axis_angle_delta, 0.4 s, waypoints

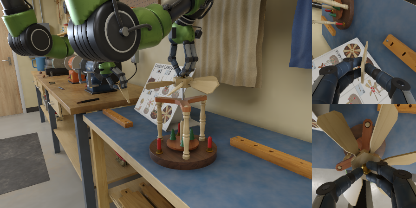R 499 -128 281, 0 0 -100, -7 -100 0, 4, tips 0 -10 144, 12 12 146, -12 10 145. L 556 273 184, 23 -66 -72, -14 71 -69, 0, tips 0 8 144, 12 -9 146, -12 -7 147. Base. Camera -72 -590 361, 68 69 -24, 71 -70 -3

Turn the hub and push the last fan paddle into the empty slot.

right position: 0.0 0.1 -0.1; rotation: -0.01 0.02 1.00 4.0; gripper: 0.0; thumb: 0.0 0.5 -0.2; index: 0.0 -0.8 -0.3; middle: 0.0 -0.2 -0.1
left position: -2.0 -8.7 2.0; rotation: -0.88 0.35 0.32 20.2; gripper: 0.1; thumb: 0.0 -1.4 -0.7; index: 0.0 1.1 -0.4; middle: 0.0 1.2 -0.6
base: 0.0 0.0 0.0
